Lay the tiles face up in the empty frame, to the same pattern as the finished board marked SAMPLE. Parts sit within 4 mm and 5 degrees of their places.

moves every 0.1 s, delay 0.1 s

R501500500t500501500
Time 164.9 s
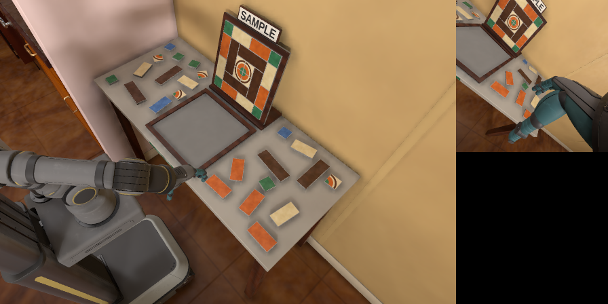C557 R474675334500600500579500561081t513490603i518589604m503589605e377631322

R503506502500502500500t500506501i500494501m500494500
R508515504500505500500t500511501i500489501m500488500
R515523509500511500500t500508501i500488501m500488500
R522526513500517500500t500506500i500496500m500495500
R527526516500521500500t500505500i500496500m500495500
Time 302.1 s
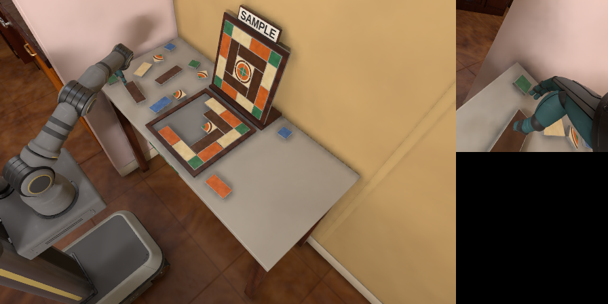C557 R378729498500600500437500578059t513503604i517575605m503575605e384664404

B488537500
B490530500
B493523501
B495516501
B498508500
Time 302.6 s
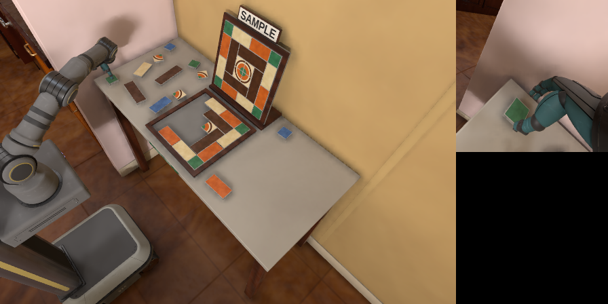C557 R364729506500600500437500578059t513503604i517575605m503575605e370664412

hold
hold
hold
hold
hold
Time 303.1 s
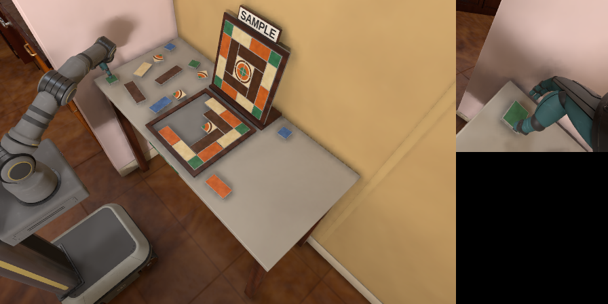C557 R364729506500600500437500578059t513503604i517575605m503575605e370664413

R501500499
R503506499
R506512499
R507516499
R506517498500501500500
R504516498
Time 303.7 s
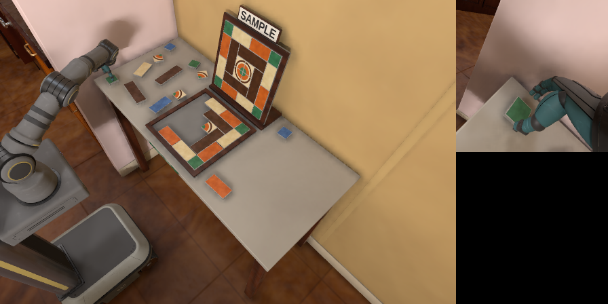C557 R366734506500600500437500578059t513503604i517575605m503575605e371666413

R502514499
R501512499
R501509500t500503500i500497500m500497500
R501506499t500509500i500491500m500492500
Rt500512500i500488500m500488500
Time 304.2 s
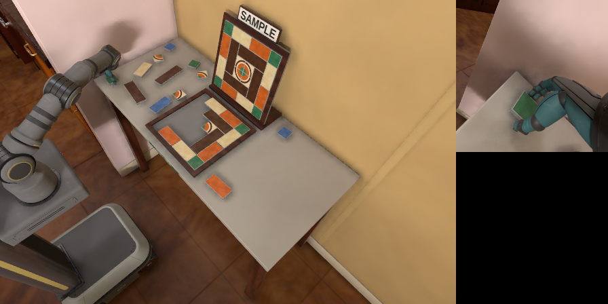C557 R366739506500600500438500578054t513506604i517572605m503572605e372668414

Rt500512500i500489500m500489500
Rt500503500i500499500m500500499
Rt500507499i500498499m500501499
Rt500511499i500496499m501500499
R500500500m501498500
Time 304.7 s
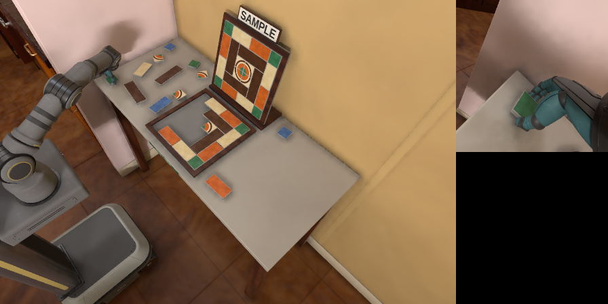C557 R366739506500600500438500578044t513511604i517568605m503568605e372668414

Rt501511499i500491500m500495500
R501494499i500491499m500494499
R502484497
R509479491500504501500
R519480480500510501500
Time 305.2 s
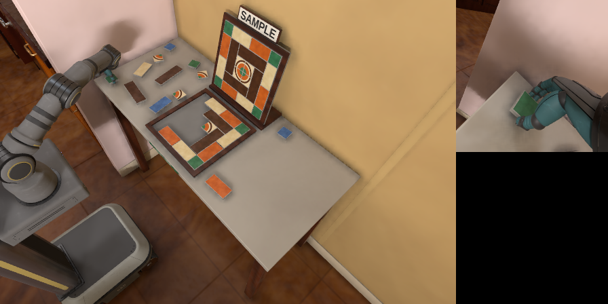C557 R367736505500600500438500579043t513511605i518566605m503567605e372666413

R527486470500516501500
R532491464501520501500
R533494463501523501500
R534495463500524501500
R534496463500524501500
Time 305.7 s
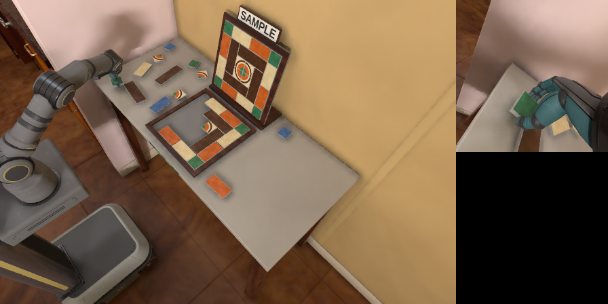C557 R379732492499600501462498593043t513511605i518566605m504567605e376652399

R535496463500524501500
R535497463500524501500
R534497463500524501500
R534497463500523501500
R534497463500523501500
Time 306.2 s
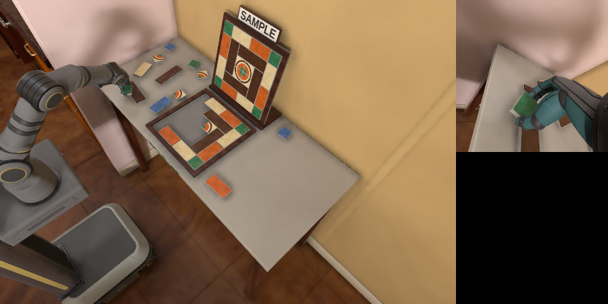C557 R394730476498600502499498600043t513511605i518566605m504567605e375643388

R535498463499523501500
R534498463499524501500
R534498463500524501500
R535498463500524501500
R535498463500524501500
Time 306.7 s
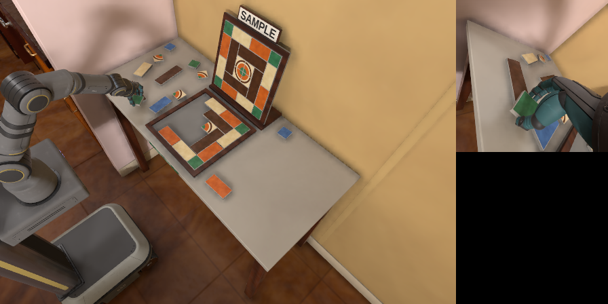C557 R409730461497600503533498594043t513511605i518566605m504567605e372637380

R535499463500524501500
R535499462499524501500
R535499462499524501500
R534500463499524501500
R533500464500523501500
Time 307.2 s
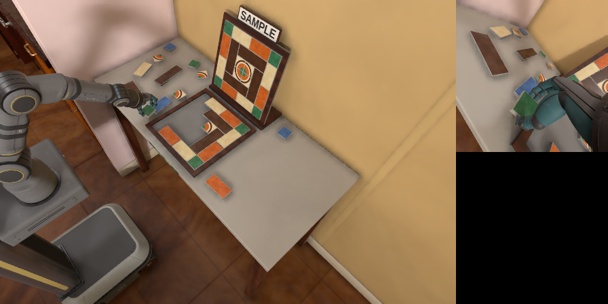C557 R422730447496600504560499580043t513511605i518566605m504567605e368635378

R531501467500520501500m500497500
R526502472500514500500
R519503480
hold
R505501495500501500500
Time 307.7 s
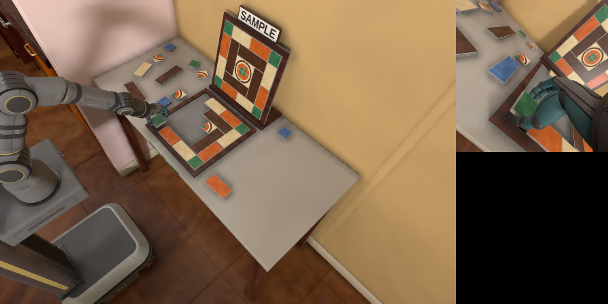C557 R431731437497600504574500567043t513511605i518566605m503567605e368634377

hold
hold
hold
R500502501499501500500
R500505501498501500500
R500507501
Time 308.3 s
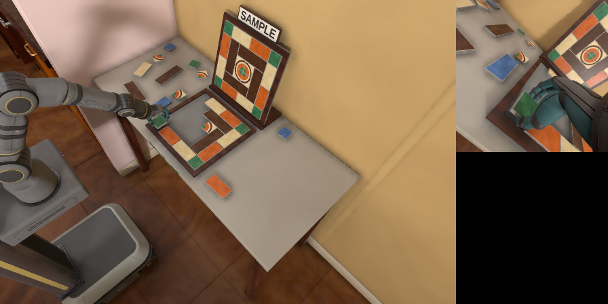C557 R432731437497600504575500566043t513511605i518566605m504567605e368635378

R500508500
R500507500
R500505499
R501503499
R502501498499500500500
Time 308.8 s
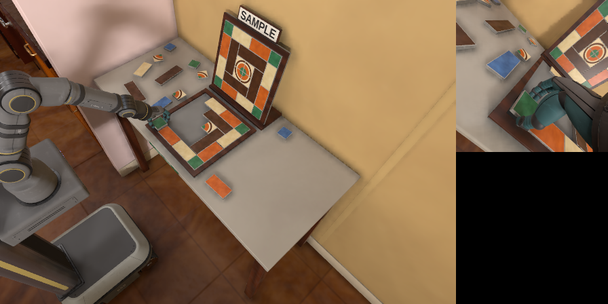C557 R432734437497600503575501566043t513511605i518566605m503567605e370636379

R502502499497500501500
R501503501494500503500
R501505502491500504500
R501504503490500504500t501509499i500495499
Rt500503500i500498500m500499500
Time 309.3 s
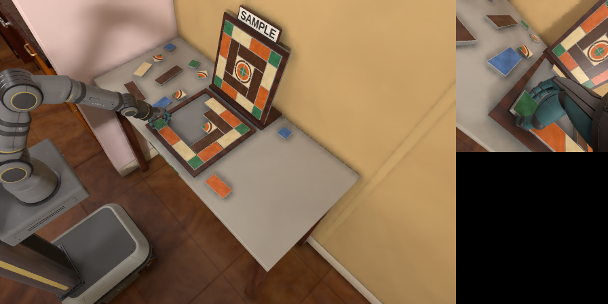C557 R432736437493600494575509566043t513511605i518566605m504567606e368637385

Rt500499500i500501500m500501500
Rt500499500i500501500m500502500
Rt500498500i500502500m500502500
Rt500498500i500502500m500503500
Rt500497500i500503500m500503500
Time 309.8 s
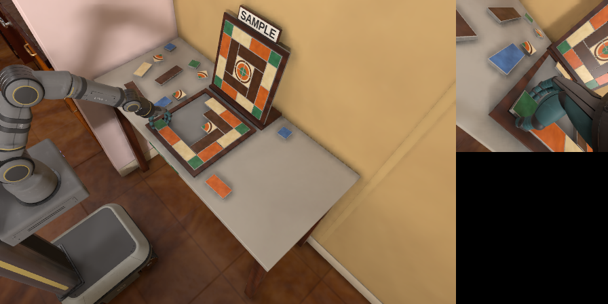C557 R432736437492599491575512565047t513509605i518569605m503569606e367638387

Ri500503500
R499500499
R498500498
R497500497t499500500
R496499496
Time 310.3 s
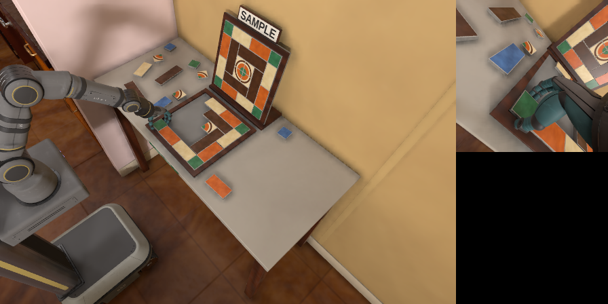C557 R431736436492599491575512565053t513506605i518572605m503572606e367637387

R496499496
hold
R499500498
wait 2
R501499500m500498499
R502496502t500497500i499501501m500501500
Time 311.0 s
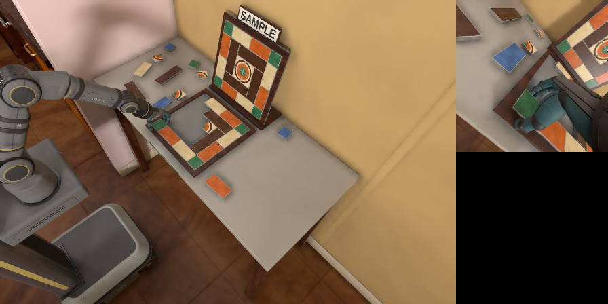C557 R430736436492599491575512565054t513506605i518573605m503573605e366637386

R500489505i499502501m500502500
R495481510i500502500m500502500
R484478523501501499500
R475481537501503498500
R466486549502504497500
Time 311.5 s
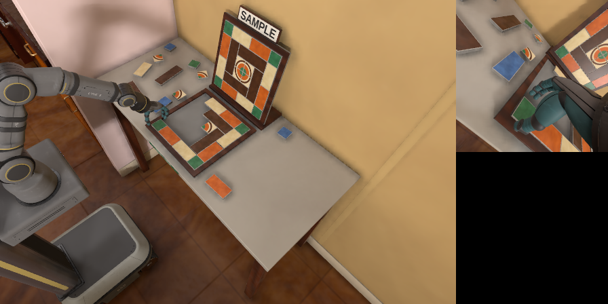C557 R427730442493599492575511565058t512504605i518575605m503575605e361635388

R462491556503504497500
R460494558503504497500
R460497559503504497500
R459501559503504497500e464517534
R460504558503504497500e464521534
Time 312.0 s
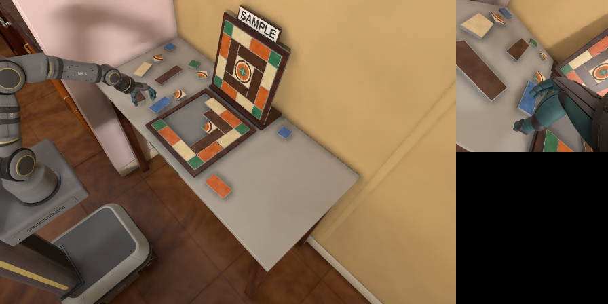C557 R411727465496600496580505560059t512504605i518575605m503575605e348638400

R462506554503504497500
R467508548503503497500
R474511537
R482513526502501499500
R490510515
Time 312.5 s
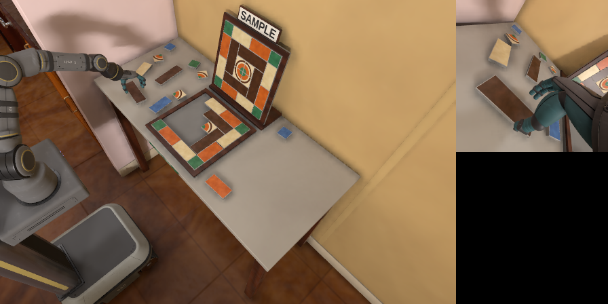C557 R398731484500600499582501557059t512504605i518575605m503575605e337647411

hold
hold
hold
hold
R501505499
R501511499
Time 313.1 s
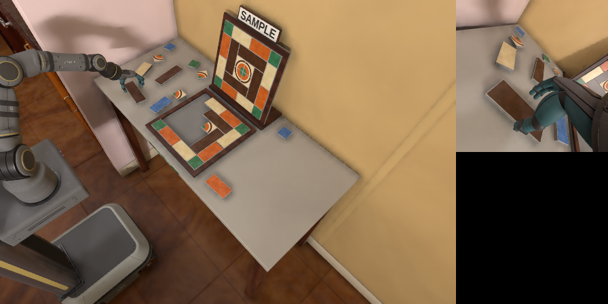C557 R396733486500600500582501557059t512504605i518575605m503575605e337649412

R501514499
R501514500
R501511500
R501509500t500502500i500497500m500497500
R501506499t500507500i500491500m500492500
